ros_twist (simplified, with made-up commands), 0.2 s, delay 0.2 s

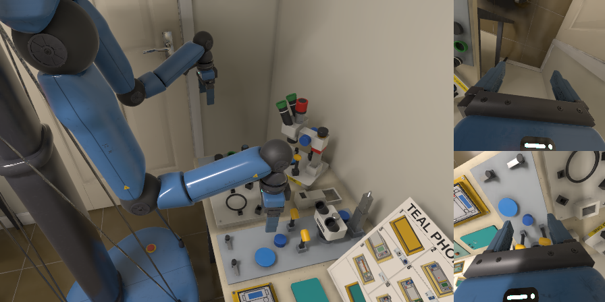R 440 -279 120, 0 1 -100, 30 96 1, 71. L 457 335 162, 0 0 -100, 0 100 0, 94. Base. Camera 160 -731 801, 26 72 -65, 94 -35 -1

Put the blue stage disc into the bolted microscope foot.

right_twist: {linear: {x: -0.039, y: -0.069, z: -0.147}, angular: {x: 0.01, y: 0.04, z: -0.11}}
right_gripper: {position: 0.071}
left_twist: {linear: {x: 0.000, y: 0.000, z: 0.000}, angular: {x: 0.00, y: 0.00, z: 0.00}}
left_gripper: {position: 0.094}
cmd_vel: {linear: {x: 0.000, y: 0.000}, angular: {z: 0.00}}
